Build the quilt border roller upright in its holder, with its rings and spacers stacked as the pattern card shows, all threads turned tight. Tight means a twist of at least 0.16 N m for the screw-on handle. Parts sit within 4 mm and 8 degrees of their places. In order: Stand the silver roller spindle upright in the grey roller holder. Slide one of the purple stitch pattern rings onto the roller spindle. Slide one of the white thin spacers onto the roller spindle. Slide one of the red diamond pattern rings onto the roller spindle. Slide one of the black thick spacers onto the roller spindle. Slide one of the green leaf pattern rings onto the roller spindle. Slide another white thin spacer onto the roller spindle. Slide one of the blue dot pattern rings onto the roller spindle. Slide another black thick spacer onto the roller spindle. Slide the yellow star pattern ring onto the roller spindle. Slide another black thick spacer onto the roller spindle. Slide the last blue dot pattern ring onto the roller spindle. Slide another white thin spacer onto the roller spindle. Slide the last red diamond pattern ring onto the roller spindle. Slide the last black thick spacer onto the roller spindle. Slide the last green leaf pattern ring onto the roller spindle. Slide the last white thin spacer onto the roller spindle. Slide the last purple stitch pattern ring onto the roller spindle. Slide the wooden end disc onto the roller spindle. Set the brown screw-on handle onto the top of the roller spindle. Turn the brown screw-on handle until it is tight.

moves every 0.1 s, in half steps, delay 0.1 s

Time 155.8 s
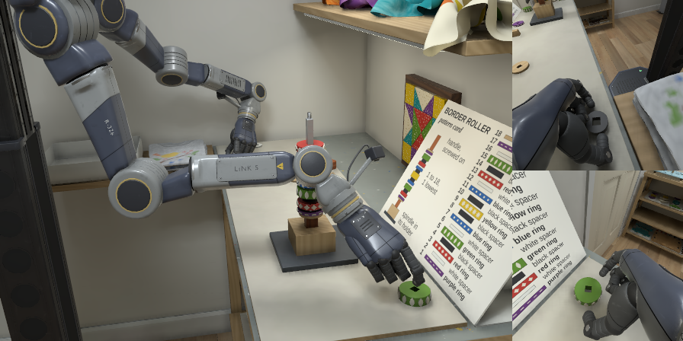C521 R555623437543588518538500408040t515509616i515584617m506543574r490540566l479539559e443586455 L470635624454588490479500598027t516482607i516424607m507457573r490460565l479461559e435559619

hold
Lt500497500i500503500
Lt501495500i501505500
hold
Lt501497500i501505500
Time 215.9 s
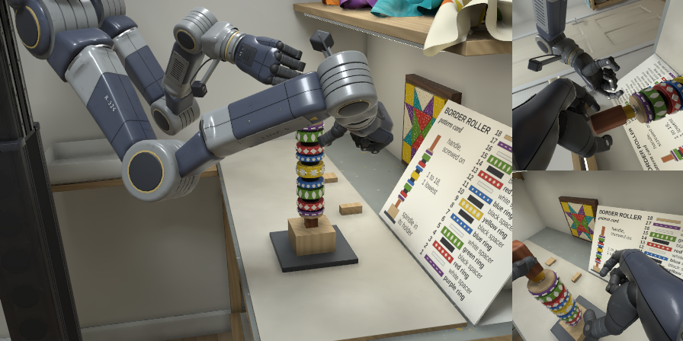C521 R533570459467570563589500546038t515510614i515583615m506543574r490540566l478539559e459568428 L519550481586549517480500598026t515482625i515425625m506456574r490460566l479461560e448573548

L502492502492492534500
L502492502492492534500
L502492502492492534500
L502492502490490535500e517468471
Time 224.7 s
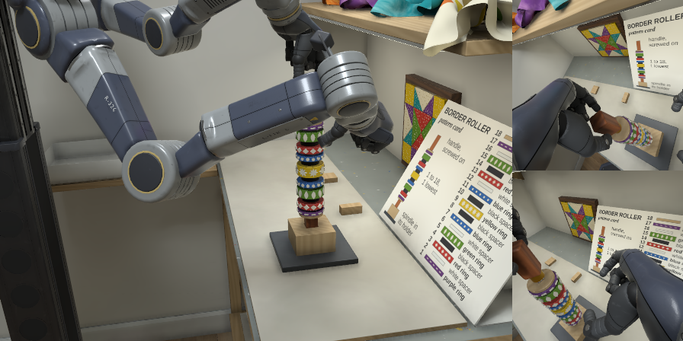C521 R533570459467570563589500546038t515510614i515583615m506543574r490540566l478539559e459568428 L520549481500600500450500414025t515481625i516426625m506457574r490460566l479461559e455522512

hold
hold
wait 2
L496500504
L496500506
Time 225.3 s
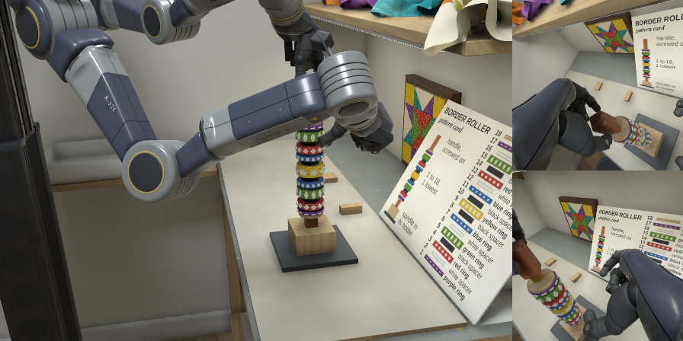C521 R533570459467570563589500546038t515510614i515583615m506543574r490540566l478539559e459568428 L520549481500600500453500412025t515481625i516426625m506457574r490460566l479461559e455519511

hold
hold
hold
Lt500494500i499505500
hold
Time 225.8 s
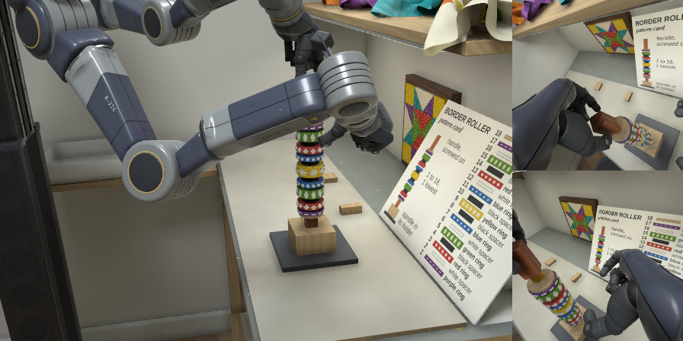C521 R533570459467570563589500546038t515510614i515583615m506543574r490540566l478539559e459568428 L520549481500600500453500412024t515481625i516426625m506457574r490460566l479461559e455520512

Lt500494500i499505500
Lt500495500i500506500
Lt500495500i500506500
Lt500495500i500506500
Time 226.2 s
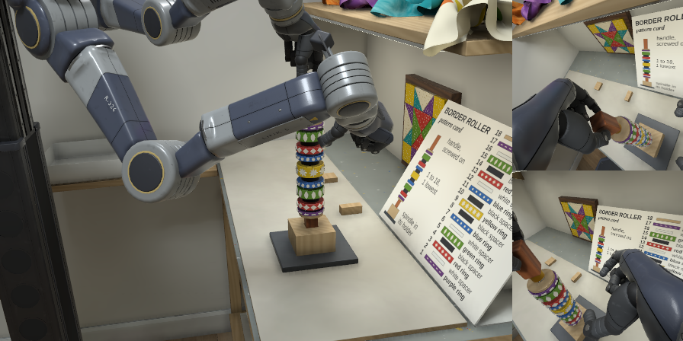C521 R533570459467570563589500546038t515510614i515583615m506543574r490540566l478539559e459568428 L520549481500600500453500412014t515473625i515432626m506457574r490460566l479461559e455520512

Lt500500499
Lt500492498i501509498r500500499
Lt502484495i503516495m501500497r500500497l500500498
Lt502477492i503521492l501500497
L496498502500510500500m500500497r500500497
L498498502500530500500t502477493m500500497r500500497l501499497
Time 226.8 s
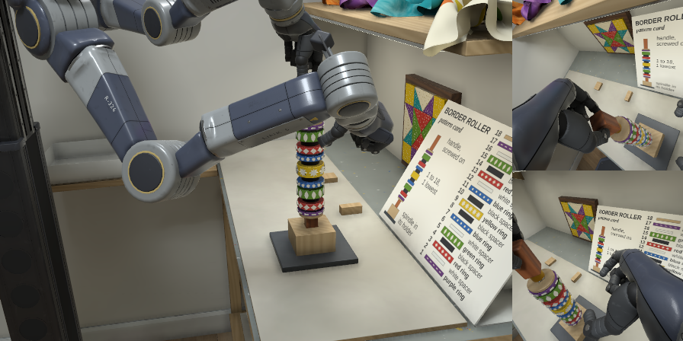C521 R533570459467570563589500546038t515510614i515583615m506543574r490540566l478539559e459568428 L520549481500600500453500412010t515471624i515436625m507457571r490460564l479461557e455520512

L496498504498544498500i504521492m500500497r500500497
L496498504498550498500m500500497r500500497l500500498
L496498502500558500500t502478493m500500497r500499497l500500498
L498498502500580500500
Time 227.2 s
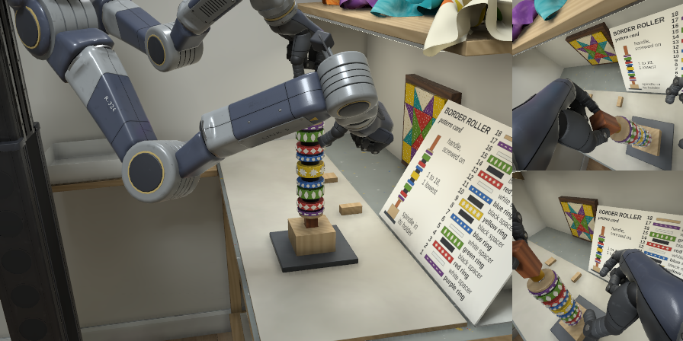C521 R533570459467570563589500546038t515510614i515583615m506543574r490540566l478539559e459568428 L520549481500600500430500429010t515471624i516436625m507457568r490460560l479460554e454534514

L498500502500596500500m500500497r500499498l500499498
L496500502500604500500
L496498502500604500500
L498498502500604500500m500499498r499499499l500499499
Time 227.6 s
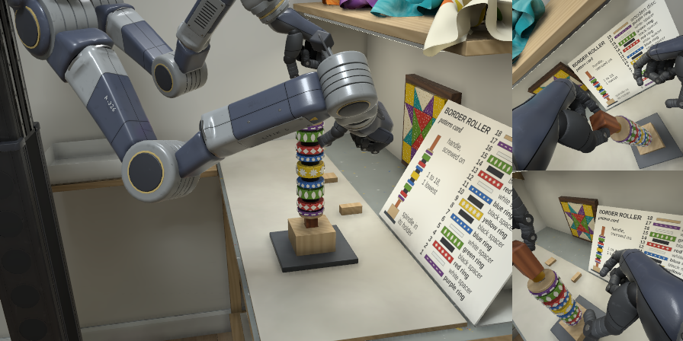C521 R533570459467570563589500546038t515510614i515583615m506543574r490540566l478539559e459568428 L520549481500600500400500498010t515471624i516436625m507457564r490459557l479459552e455551526

L498500502500604500500
L496500502498604500500
L496500502498606502500m500499500r500499499
L498498502500606502500
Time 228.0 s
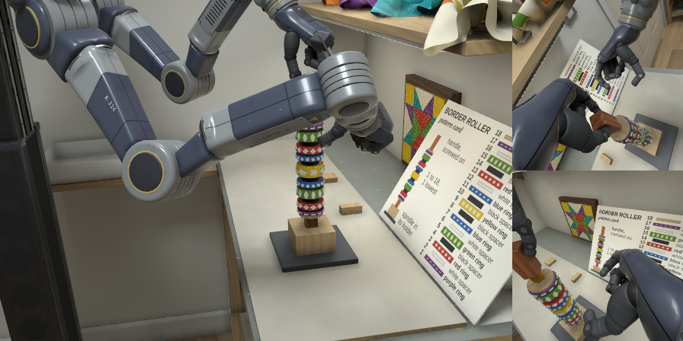C521 R533570459467570563589500546038t515510614i515583615m506543574r490540566l478539559e459568428 L520549481500600500427500569010t515471624i516436625m507456563r490458557l478459551e460552533

L498498502500604500500
L496500502498604500500
L496498502498598502500
L496498502500580502500
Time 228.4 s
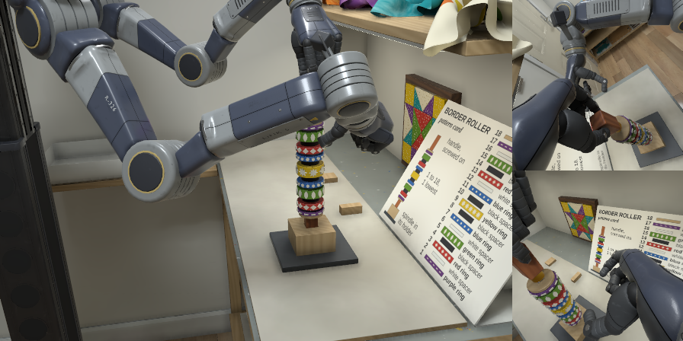C521 R533570459467570563589500546038t515510614i515583615m506543574r490540566l478539559e459568428 L520549481501600500497500600011t516471624i516436625m507455563r490458556l478459551e468539536

L494498502500564502500
L494498502500556500500
L496498504500540500500
L496498504500518500500
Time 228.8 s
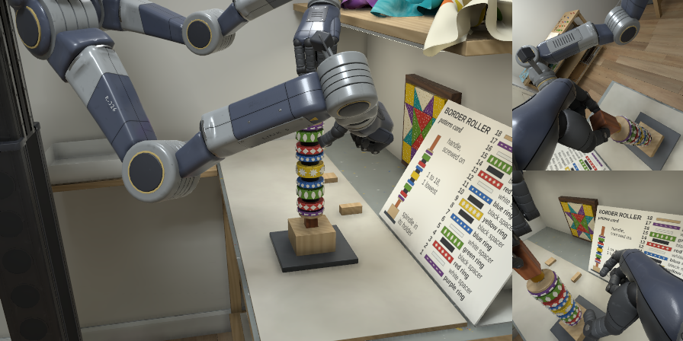C521 R533570459467570563589500546038t515510614i515583615m506543574r490540566l478539559e459568428 L520549481500600500542500591011t515471624i516436625m507455563r490458556l478459551e471523535

hold
hold
L494498502t501484495i501515495
L494498502498494500500t500495499i500504499
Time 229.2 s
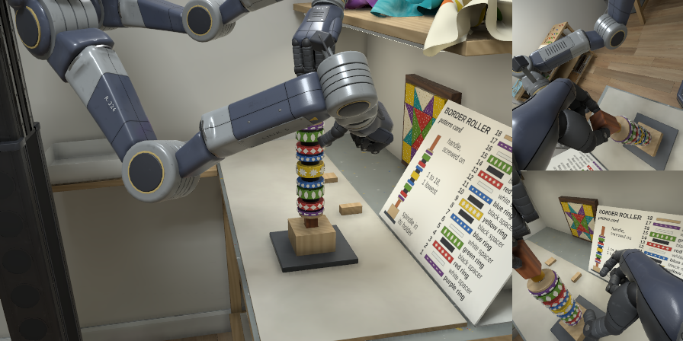C521 R533570459467570563589500546038t515510614i515583615m506543574r490540566l478539559e459568428 L520549481500600500546500589011t515471624i516436625m507455563r490458556l478459551e471522535

L494498502498480500500t500501500i500499500
L496498504500462500500t500502500i501498500
L496500502502442500500t501503500i501497500
L496500502500426500500t501504500i501496500r500500501
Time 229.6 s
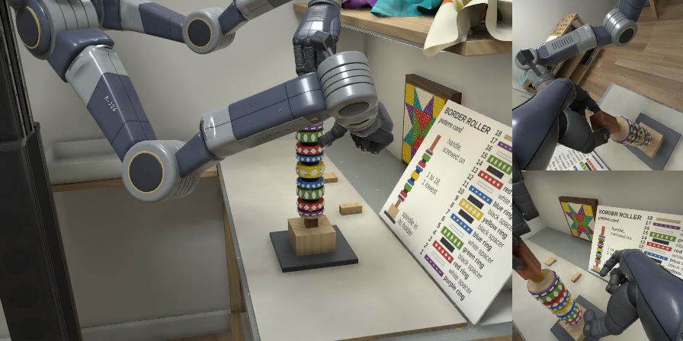C521 R533570459467570563589500546038t515510614i515583615m506543574r490540566l478539559e459568428 L520549481500600500527500596014t515473624i516433626m507455563r490458556l478459551e469534536

L496500502500416500500t501508500i500492500m500501505r500502503l501502503e468576493
L496498502500408500500t500506500i499494500m500502507r500502506l501502506
L496498500500404500500m500502508r500501504l500501504
L498498500500402500500m500500506r500500503l500500502
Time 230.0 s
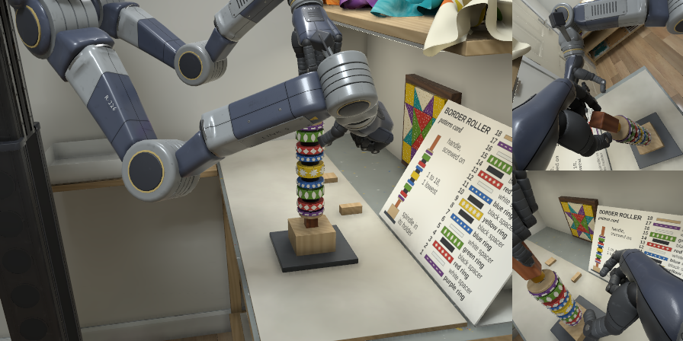C521 R533570459467570563589500546038t515510614i515583615m506543574r490540566l478539559e459567428 L520549481500600500463500593024t515480624i516426626m507457569r490460561l479461555e462550534

L498498502500402500500r500500502l500500502
L498498502502402500500m500499502r500500502
L498498502502400500500r500500502
L498498500502400500500r500500502l500500502
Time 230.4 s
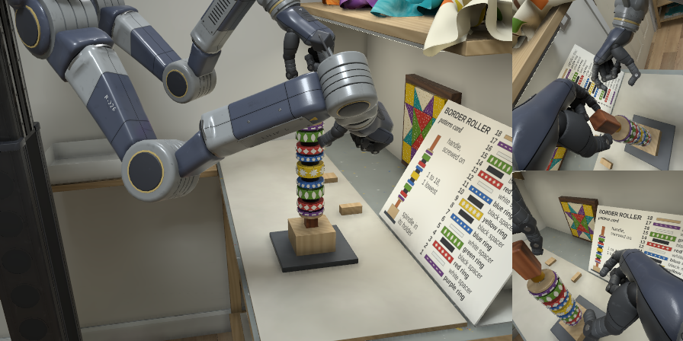C521 R533570459467570563589500546038t515510614i515583615m506543574r490540566l478539559e459567428 L520549481499600499410500544025t515481624i515426626m507456573r490460563l478461558e457553529

L496498500502402500500r500500502
L496498502502402500500r500500502
L498498504502402500500
L498498502502402500500
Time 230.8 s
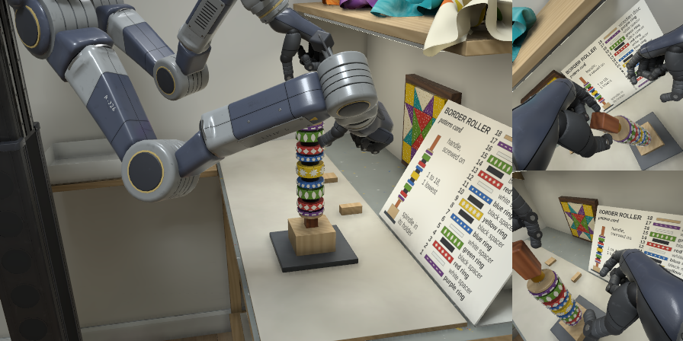C521 R533570459467570563589500546038t515510614i515583615m506543574r490540566l478539559e459567428 L520549481500600499404499471025t515481624i515426626m507456574r490460566l478461559e455545520

L496498502502414500500
L496498502502432498500
L498498504500446498500m500500501
L496498504500450500500
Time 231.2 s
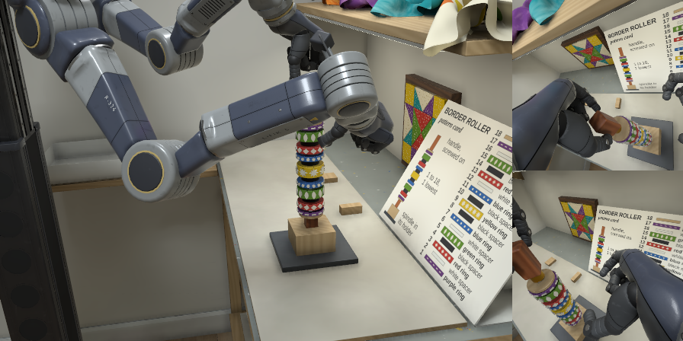C521 R533570459467570563589500546038t515510614i515583615m506543574r490540566l478539559e459567428 L520549481500600501437501423025t515481624i515426626m507456574r490460566l478461559e454529513

L496498504500466500500
L496498502500486500500
hold
L494498504498500500500
